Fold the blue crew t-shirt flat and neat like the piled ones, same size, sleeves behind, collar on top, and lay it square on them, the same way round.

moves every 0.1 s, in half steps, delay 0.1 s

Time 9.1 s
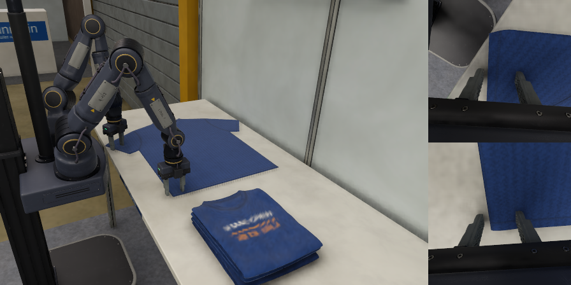C526 R466683507500600500588500548050e436554491 L388683597500600501549499587050e374549609

R498502500500500500497 L498504500498500500497
hold
hold
R498502500500500502496 L498504500500500500496
R496502500500500502497
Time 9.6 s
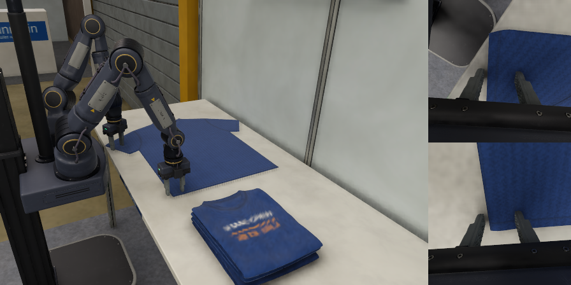C526 R466683507501600500588499548046e436554491 L388683597501600501549499587046e374549608

L498502498498500500497
R496502498498500502497
L498504498498500502497
R496502498500500502497
L496502498498500500497
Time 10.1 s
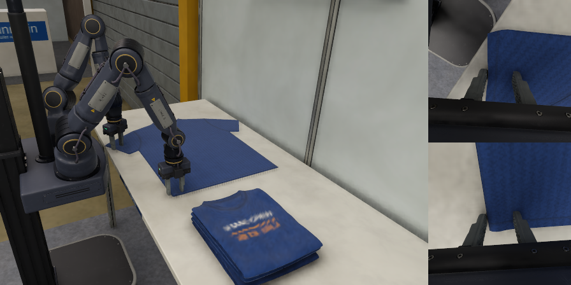C526 R466683507500600500588499548039e436554490 L388683597500600501549499587040e373549609

R496502500500500500497
L496504498500500500497
R494502498498500502497
L498504498498500502497
R496502498498500502497
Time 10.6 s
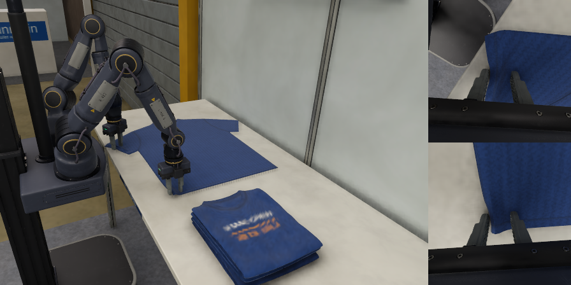C526 R466683507501600500588499548033e436554491 L388683597500600501549499587032e374549608

L498504500498500500497
R496502500500500500497
L496504498500500500497
R496502498500500502497
L498504498498500502497
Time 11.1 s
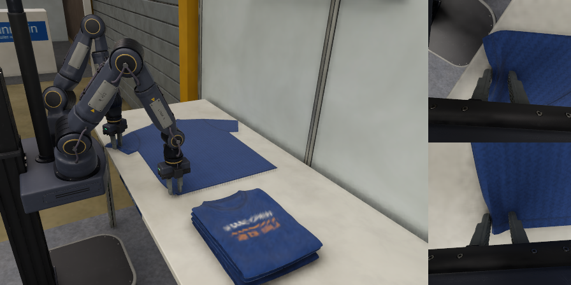C526 R466683507501600500588499548025e436554491 L388683597501600501549499587026e374548608

R496502498500500502497
R496502500 L498504500498500500497
R496502500498500500497
L496504498500500500497
R496502498500500502497
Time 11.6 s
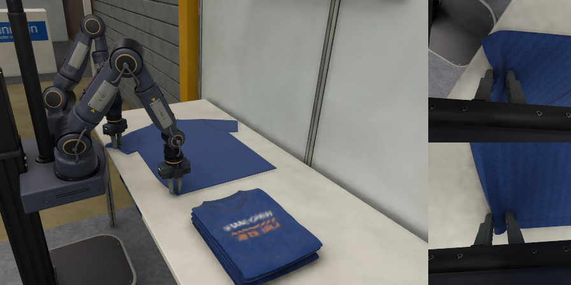C526 R466683507501600500588499548019e436554491 L388683597501600501549499587019e373549609

R496502498500500502500 L496504498498500500497
R496502498500500500497
L498504500498500502497
R496502500500500502497 L498504500500500502500
L498504500500500500497
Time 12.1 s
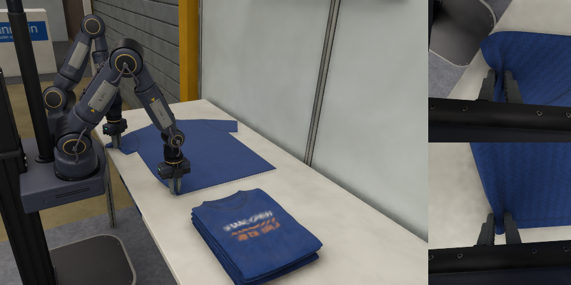C526 R466683507501600501588499548011e436554490 L388683597500600500549500587014e373549609

R496502500498500502497
L498504498500500500497
R496502500500500500497
hold
R496502498
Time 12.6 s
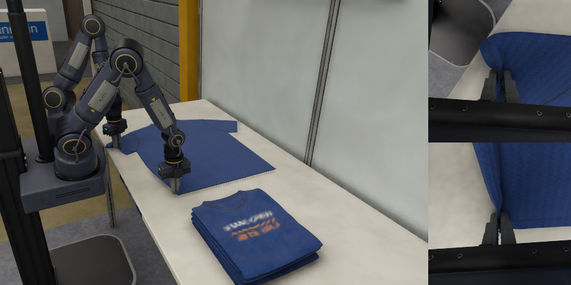C526 R466683507501600500588499548004e436554491 L388683597500600501549499587010e374549608

hold
hold
R496502500500500500504 L498504500498500500497
hold
hold
L498504500500500500497
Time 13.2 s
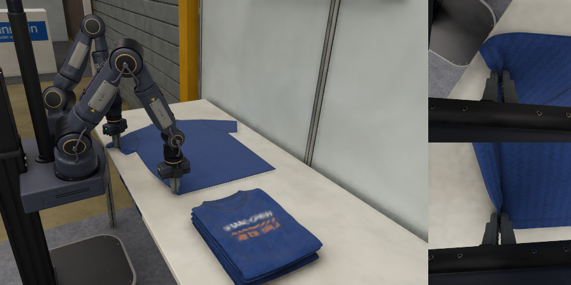C526 R466683507501600500588499548004e436554491 L388683597501600500549500587006e373549609

L498502500
R498498498 L498498500
R496492498 L498492500
R498486500 L498482500
R498480500 L498476500500500500504
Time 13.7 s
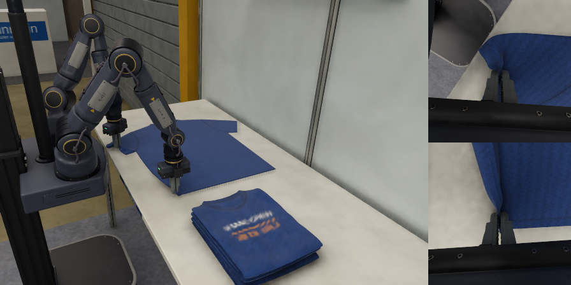C526 R466682507500600500588499548004e435553490 L388681597500600500548500587004e370548610

R498482500 L498478500
R498486500 L498484500
R498492500
hold
hold
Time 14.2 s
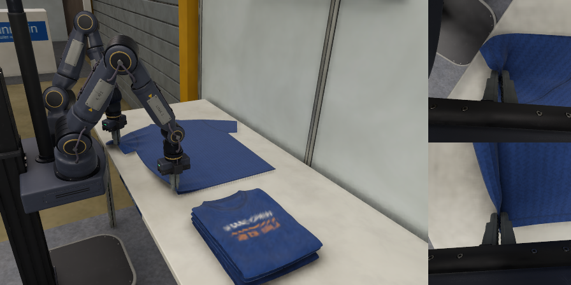C526 R466679507500600500587499548004e432551489 L388678597500600500549500587005e365546613

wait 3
B496500500
B486500500
L496498498 B470500500
B456500500
B446500500
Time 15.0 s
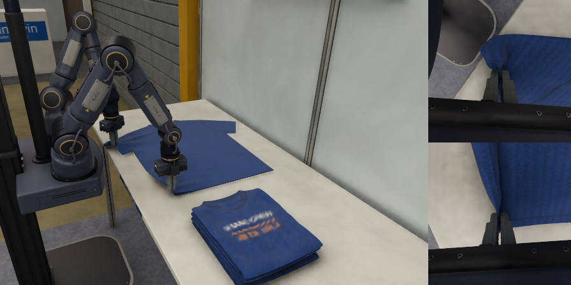C526 R459679503500600500588500548004e422551484 L382678593500600500549500587005e355546607

B441500500
B441500500
B446500500
B457500500
B471500500
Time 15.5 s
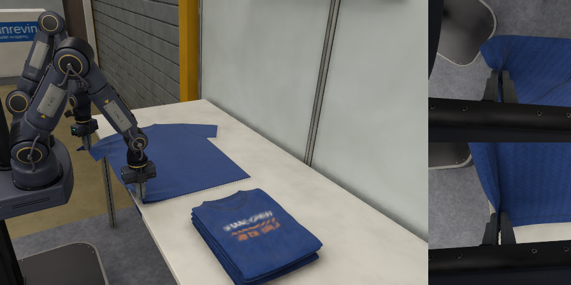C526 R433679489501600501588499548004e398551470 L355678578501600500549499587005e331546594

B486500500
hold
hold
hold
L496498498500500500500
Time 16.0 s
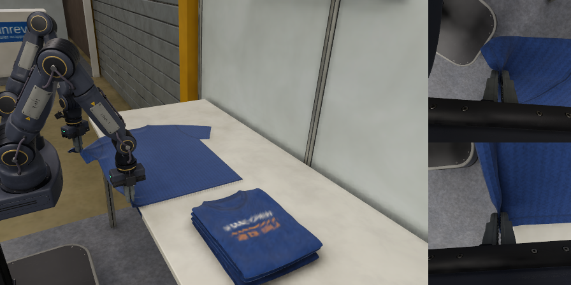C526 R429679487500600500588500548004e395552469 L351678576500600500549500587005e328546592

hold
hold
hold
R498494500 L500482502500502500500
R498490500 L502464502500506500500
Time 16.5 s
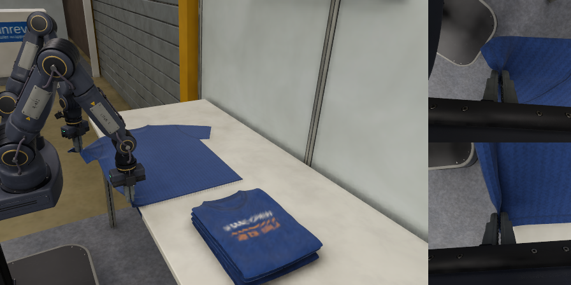C526 R429679487500600500588500548004e395551469 L351677576500600500549500587005e326546593

R500486502 L504456504500510500500
R502484502 L508458506500512500500
R504484504 L513458509500514500500
R506484504 L519452513500516500500
R508484506 L523450515500518500500
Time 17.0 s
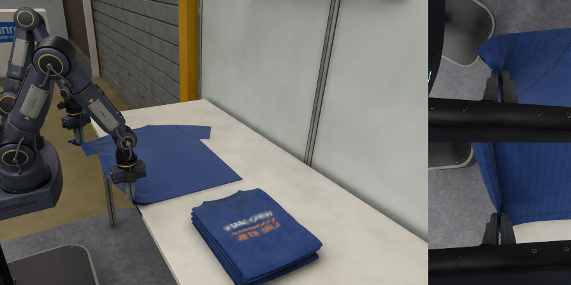C526 R430675487500600500588500548004e393550468 L354665578500600500559500581005e312543596

R510482505 L529450518500518500500
R512482507 L535450522500520500500
R515484509 L541452526500522500500
R517486511 L548456527500522500500
R521486511 L552460531500522500500
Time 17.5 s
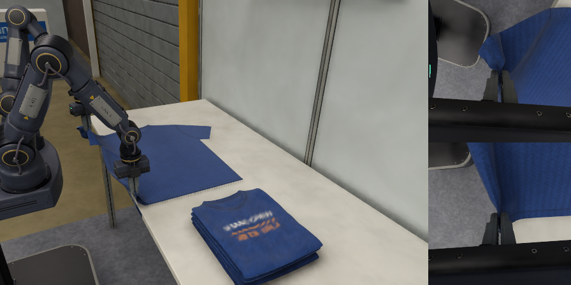C526 R434671489500600500587499548004e392549468 L365653584500600500572500569005e307543597

R521488511 L556466533502522500500
R521490513 L558470535502520500500
R523492513 L560478537500522500500
R523494513 L562484537500522498500
R523496513 L562490537500520498500
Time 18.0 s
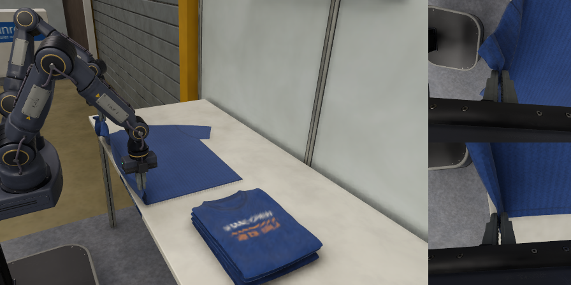C526 R440669493500600500587500548004e394551470 L380646594500600500584500554005e315545600

R521498513 L558494535500518498500
R519500513 L554500533500518500500
R519500511 L550506529502518500500
R517500509 L545508526502516498500
R514502507 L541510524500514498500
